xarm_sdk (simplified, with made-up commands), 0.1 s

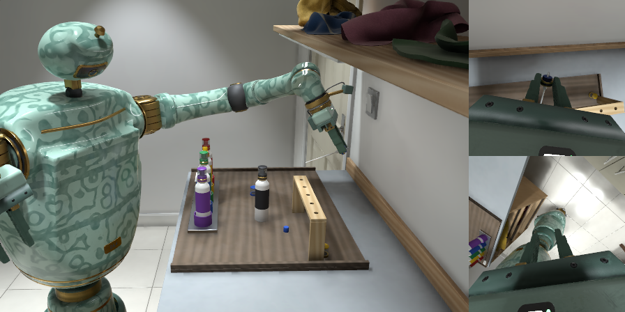R 300 -342 213, 5 26 -96, -20 -94 -26, 32. L 610 428 212, 49 12 -86, 22 -97 -1, 24. Base. Camera 900 -699 570, -46 83 -32, 87 48 0
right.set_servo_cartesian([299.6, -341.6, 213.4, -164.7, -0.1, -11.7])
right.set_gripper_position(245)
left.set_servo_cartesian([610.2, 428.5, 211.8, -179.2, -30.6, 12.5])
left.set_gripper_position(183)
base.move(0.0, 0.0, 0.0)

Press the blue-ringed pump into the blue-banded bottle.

right.set_servo_cartesian([299.5, -341.5, 213.5, -164.7, -0.1, -11.7])
left.set_servo_cartesian([580.7, 409.8, 231.6, -179.8, -36.8, -2.7])
left.set_gripper_position(3)
base.move(0.0, 0.2, 0.0)
